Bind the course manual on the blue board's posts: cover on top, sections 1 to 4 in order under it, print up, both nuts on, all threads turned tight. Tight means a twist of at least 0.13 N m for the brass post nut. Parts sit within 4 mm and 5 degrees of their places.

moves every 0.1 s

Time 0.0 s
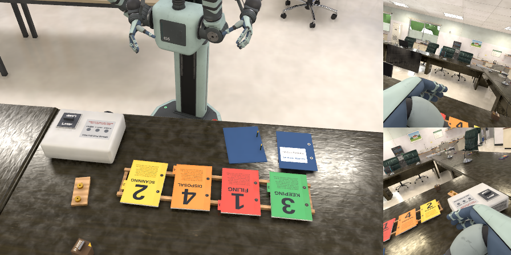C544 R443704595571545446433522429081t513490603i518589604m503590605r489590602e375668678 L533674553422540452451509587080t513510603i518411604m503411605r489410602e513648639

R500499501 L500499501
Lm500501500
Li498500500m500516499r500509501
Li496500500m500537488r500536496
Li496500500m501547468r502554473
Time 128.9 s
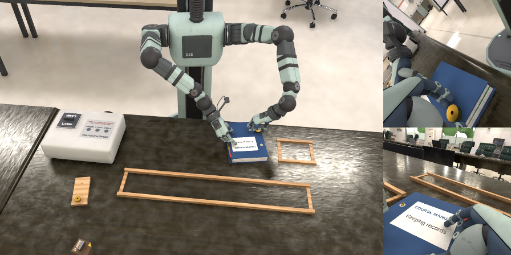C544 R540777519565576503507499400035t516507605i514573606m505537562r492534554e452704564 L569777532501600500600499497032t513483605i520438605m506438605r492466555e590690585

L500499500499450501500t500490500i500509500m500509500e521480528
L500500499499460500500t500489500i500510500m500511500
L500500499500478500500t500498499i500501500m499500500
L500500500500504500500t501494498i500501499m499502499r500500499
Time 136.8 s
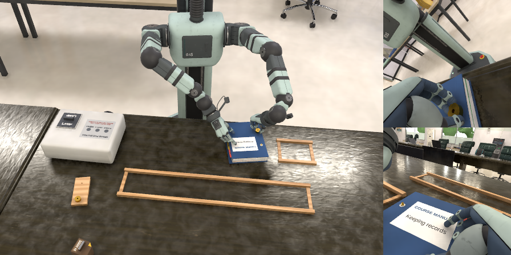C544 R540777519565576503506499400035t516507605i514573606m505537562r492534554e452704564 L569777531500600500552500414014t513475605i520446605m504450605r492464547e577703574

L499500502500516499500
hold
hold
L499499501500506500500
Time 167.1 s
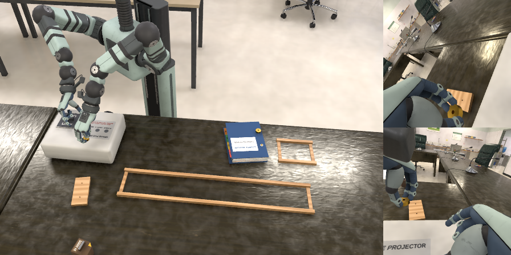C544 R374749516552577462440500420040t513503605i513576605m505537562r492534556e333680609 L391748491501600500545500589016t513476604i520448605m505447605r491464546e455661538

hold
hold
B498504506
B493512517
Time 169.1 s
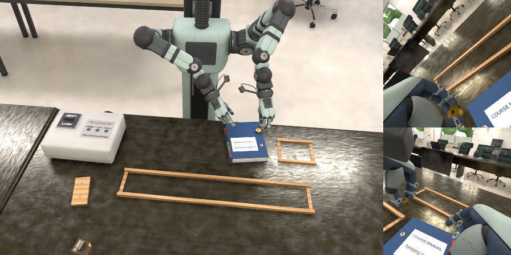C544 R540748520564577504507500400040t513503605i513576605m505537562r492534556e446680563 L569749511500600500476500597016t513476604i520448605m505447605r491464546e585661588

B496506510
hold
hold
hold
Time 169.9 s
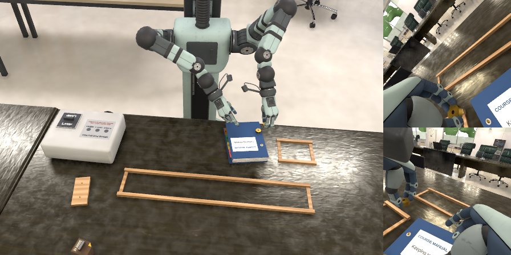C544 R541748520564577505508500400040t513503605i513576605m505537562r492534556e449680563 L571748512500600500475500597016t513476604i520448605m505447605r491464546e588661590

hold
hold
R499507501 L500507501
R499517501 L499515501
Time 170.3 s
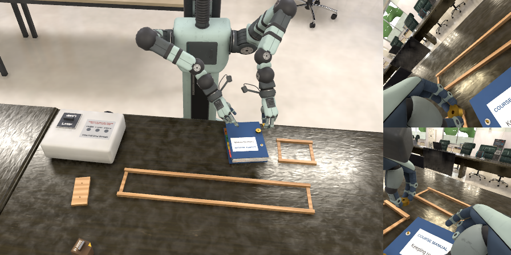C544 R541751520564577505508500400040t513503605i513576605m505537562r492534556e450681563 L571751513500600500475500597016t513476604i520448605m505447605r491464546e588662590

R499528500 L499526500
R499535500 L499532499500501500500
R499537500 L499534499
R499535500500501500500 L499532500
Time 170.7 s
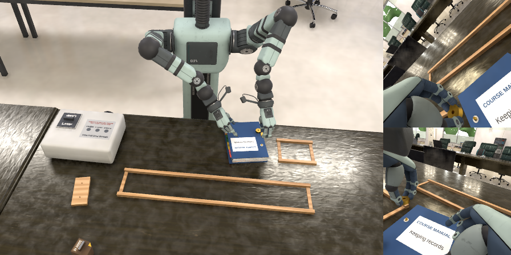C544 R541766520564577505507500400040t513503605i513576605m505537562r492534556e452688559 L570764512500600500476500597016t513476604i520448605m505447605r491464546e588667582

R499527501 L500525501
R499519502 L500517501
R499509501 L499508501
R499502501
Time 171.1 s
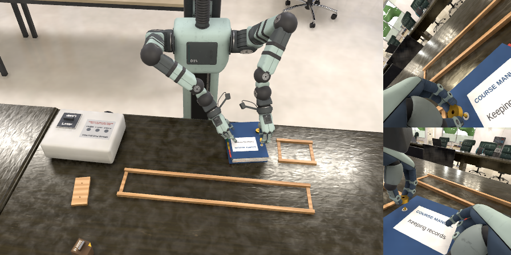C544 R541773520564577504507500400040t513503605i513576605m505537562r492534556e454694556 L571771512500600500476500597016t513476604i520448605m505447605r491464546e588671578

hold
hold
R499506500 L498500501
R499512500 L497502501t500487496m500508496
R499513500 L497504501
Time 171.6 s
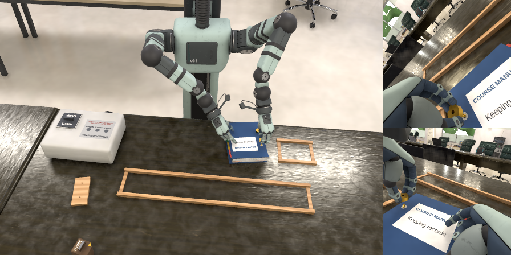C544 R541775520564577504507500400040t513503605i513576605m505537562r492534556e454696556 L570771512500600500476500597016t513476604i520448605m505447605r491464546e587671577

R499510501 L498505501
R499509502 L499504501
R499509502i499500500 L500504501
R500509502
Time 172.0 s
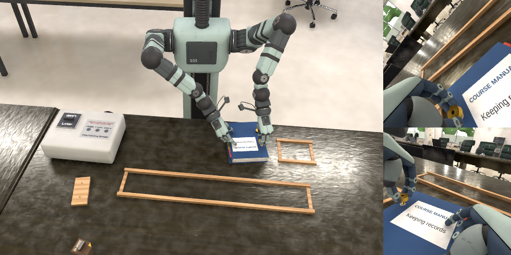C544 R540777519565576504507500400041t515503605i514576605m505537562r492534556e454698555 L570773512500600500476500597016t512476604i520448605m505447605r491464546e587672576

R500509502t496500499
hold
Rt494501499i497500500
Rt494501500
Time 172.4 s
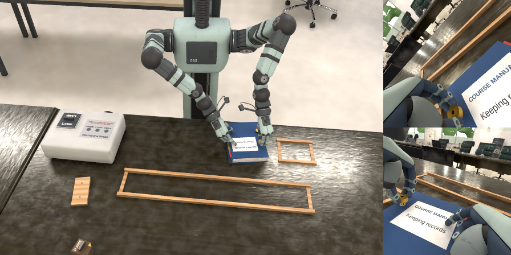C544 R540777519565576503506499400041t516502604i514576605m505537562r492534556e454698555 L570774512500600500476500597016t512476604i520448605m505447605r491464546e587673575

R500509502501499501500
Rt493502500i497499500
Rt493502500 L501500499
Rt492502500i497500500
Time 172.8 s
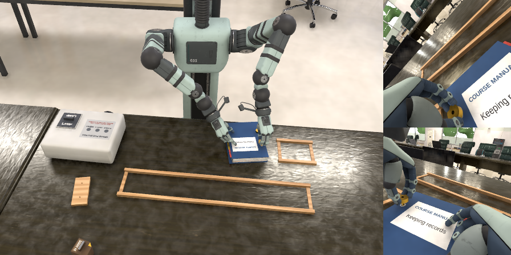C544 R541777519565576503507498400041t515502604i513575605m505537562r492534556e454698555 L570774512500600500476500597016t512476604i520448605m505447605r491464546e587673575

Rt492503500 Lt502486496i499505499m500507497
Rt492503500
Rt491503500i497500500
Rt491503500
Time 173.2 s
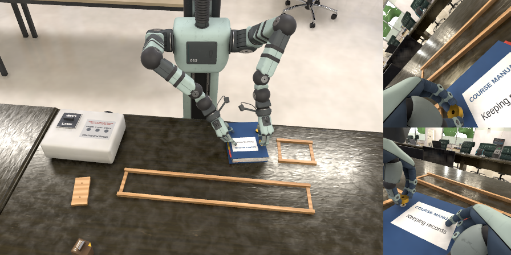C544 R541777519566575503507499400041t515502604i513576605m505537562r492534556e454698555 L570774512500600500476500597016t513476604i520448605m506447605r491464546e587673575

L500501500
Rt490503499 L501502500
L501503499
Rt490504499 L501503499
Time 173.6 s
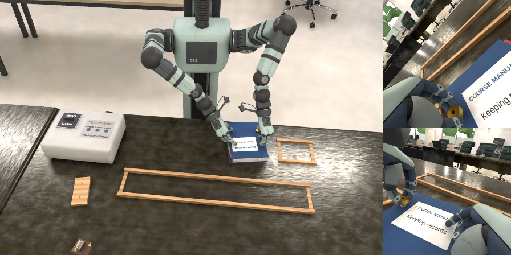C544 R541777519566575503507499400041t514502604i512576605m505537562r492534556e454698555 L570775512500600500476500597016t513476604i520448605m506447605r491464546e587673575

hold
L500502500
Rt490504499 L500503500
Rt489504499 L500503500
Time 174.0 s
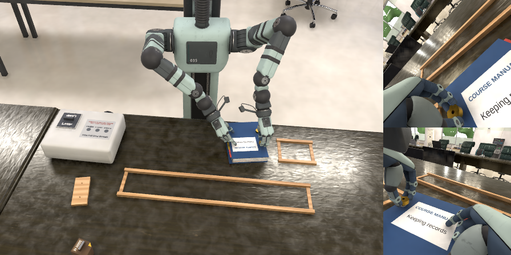C544 R541777519566575503507499400041t514503604i512576605m505537562r492534556e454698555 L570775511500600500476500597016t513476604i520448605m506447604r491464546e587674574

hold
Rt489505499
Rt490505500 L499500501
Rt490506500
Ri499499500 L499500501500507500500
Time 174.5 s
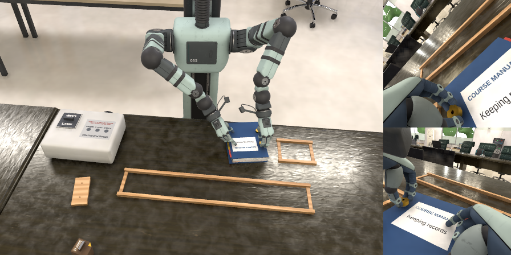C544 R541777519566575504507499400041t513503604i512576605m505537562r492534556e454698555 L570776511500600500476500597015t513475604i520448606m506446605r491464546e587674574

Rt491506500 L499500501500519500500
L500500501501531500500
L500501501501543500500
Rt492506499 L500500501500550500500
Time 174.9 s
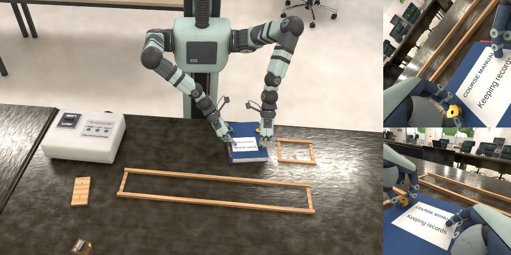C544 R541777519566575504507499400041t514503605i512576605m505537562r492534556e454698555 L570776512500600501517499599015t513475604i520448606m506446605r491464546e598677579

L500500501500552500500
L500501501500552500500
Rt493507500 L500500501500552500500
Ri499498501 L499500501500551500500
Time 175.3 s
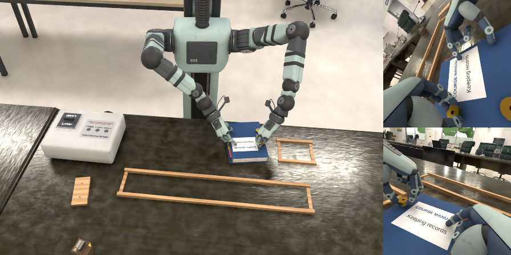C544 R541777519565576504507499400041t514503604i512576605m505537562r492534556e454698555 L571776512500600500580500559015t513475604i520448606m506446605r491464546e602683578

L499501501500551500500
Rt493507500 L499501501501551500500
Rt496506500i500499500 L499501501501551500500
Rt498510500i500493500m500500499r500500499 L499501501501551499500
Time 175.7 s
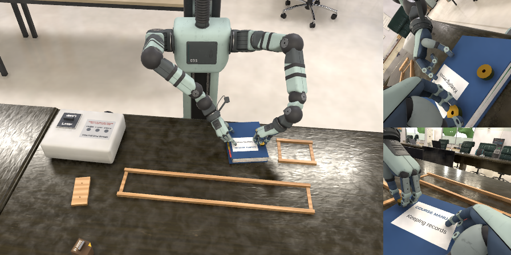C544 R541777519565576503506499400041t514503604i513576606m505537562r492534556e454698555 L571776512500600499599500488015t513475604i520448605m506447605r491464546e595692567

Rt499517499i501485499m500500497r500500497 L499501501500552499500
Rt498521499i500482499 L499501501501552500500
Rt498512499i500486499m500500497 L499501501501551500500
Rt497500500i499493500m500500497r500500498 L498501501500550499500
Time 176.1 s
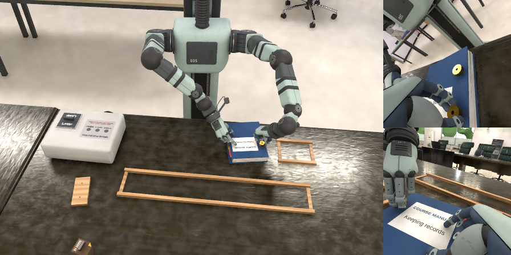C544 R540777518565576502506498400023t517518604i515571606m505537559r492534553e454698555 L571776512499600500563500423015t514476604i520448605m506447604r491464546e584703557

Rt496493501i498497500r500500498 L498500501500551499500
Rt496490501i498500500m500500497r500500498 L498500501500551499500
Rt496489501i498501500r500501498 L498500501500551499500
Ri498502500m501500500r500501499 L498500501500551499500t498487496m499506498
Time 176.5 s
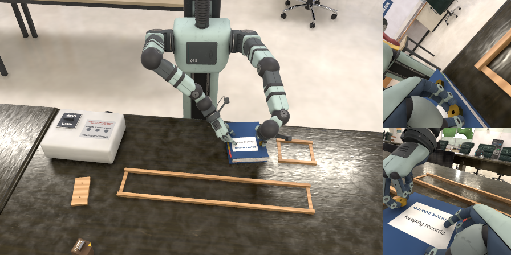C544 R540777518565576502506498400026t517515605i515571606m505537556r492534550e454698555 L571776511500600499493499400015t515476604i520448605m506447604r491464546e571708553

Rt495490500m500500502r500500501 L498500500500545499500t499494498i499503499m500503499
Ri498502500m500500503r500500502 L498500500500536500500t499500500i500501500m501500500
Rm500500503r500499502 L498500501500523500500t500501500i500500499m501500500
Rr500500502 L498500501500510500500t500501500i500500499m500500499
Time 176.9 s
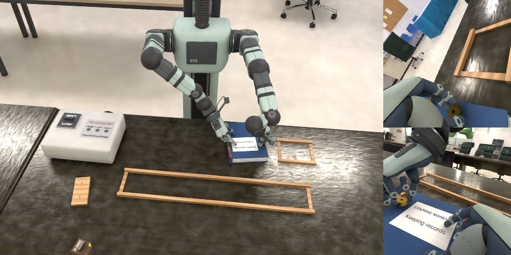C544 R540777519565576503506498400031t517511605i514573606m505537559r492534552e454698555 L571776511500600500442500418018t515477604i521446606m506446605r491464546e562710551

Rt495493500m500500502 Lt500501500i499500500m500499500
Rr500500502 Lt499502500i499499500m500499500
Ri498502500 L500500501t499505500i499495500m500495500r500500501
Lt499507500i500490499m499491500r500501504
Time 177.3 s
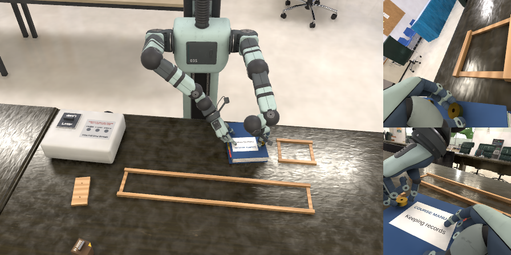C544 R540777519565576503506498400032t517510605i514573606m505537560r492534554e454698555 L571776511500600500441500419023t515479604i520443606m506443605r491464547e562710551

Rm500500501 Lt499505500
Lt499503500i500496500m499496500r501501504
Lt499501500r501501505
Lt499501500i500501500
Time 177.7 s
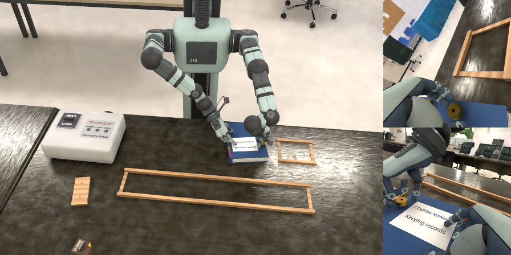C544 R540777519565576503506498400032t517510605i514573606m505537561r492534554e454698555 L571776511500600500441500419035t514484604i520436605m505436605r492466552e562710551

L501501501500498500500i500501500r500501503
L501501501500488500500r500500502e500492502
L501500501500474500500
L501499501500460500500
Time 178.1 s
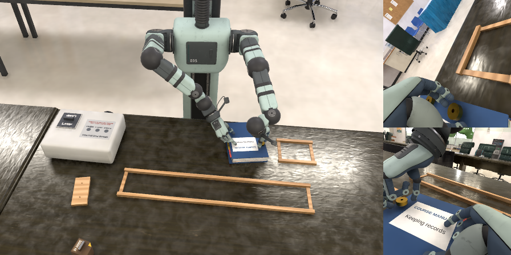C544 R540777519566575503506498400033t517510605i514573606m505537561r492534554e454698555 L571776511500600500457500410035t513485604i520437605m505436605r492466555e563707552

L501500501500451501500
L501500501500447501500
L501500502500446500500
L501500501500446500500
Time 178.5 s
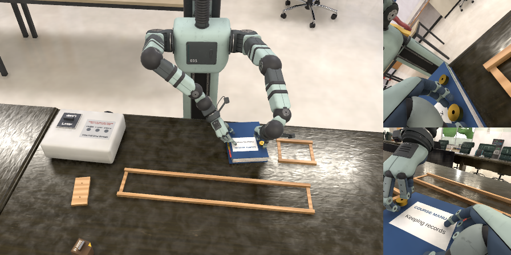C544 R540777519565576503506498400033t517509605i514573606m505537561r492534554e454698555 L571776512500600500531500405035t513485604i520437605m505436605r492466556e576705554

L500499501500447500500
L500500501500447500500
L500500501499447500500
L500499500499447500500
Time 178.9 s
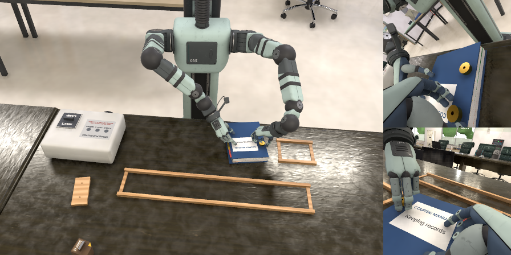C544 R541777519565576503506498400033t517509605i514573606m505537561r492534554e454698555 L571776512501600500590500455035t513485604i520437605m505436605r492466556e590696562

L500499500499446501500
L500500500499446501500
L500500500500447501500
L500499500500447500500
